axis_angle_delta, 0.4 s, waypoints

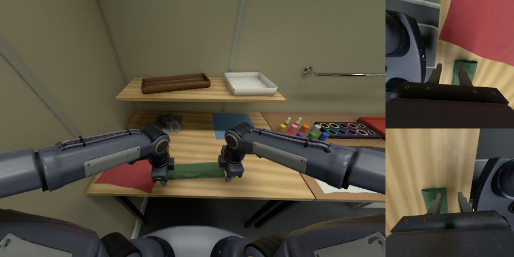R 321 -140 57, 0 0 -100, -100 -6 0, 39. L 306 111 57, 0 0 -100, 100 6 0, 39. Base. Head 0 42. Camera 55 0 550, 74 0 -67, 0 -100 0

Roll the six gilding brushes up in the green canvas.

right position: 5.1 0.9 -0.2
left position: 5.1 -0.2 -0.2; rotation: 0.07 -0.99 0.15 0.1
base: 0.0 0.0 0.0
head: 0.0 0.1
